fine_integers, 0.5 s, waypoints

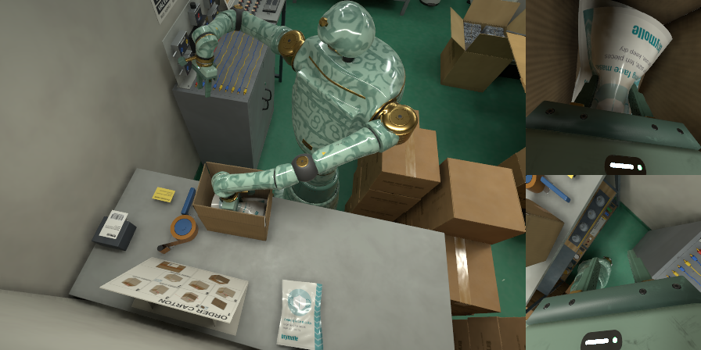R 377 -403 355, 26 0 -96, 0 -100 0, 50. L 529 11 104, -11 12 -99, 75 67 0, 52. Base. Camera 696 420 1148, -29 -39 -87, -79 62 -2
37739,-40305,35485,31133,-16,4193,4991,52887,1143,10382,-12230,-27316,-929,5243,0,0,0

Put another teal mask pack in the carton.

37738,-40304,35480,31132,-20,4191,4991,52870,1062,10351,-12239,-27280,-892,5483,2,5,-2
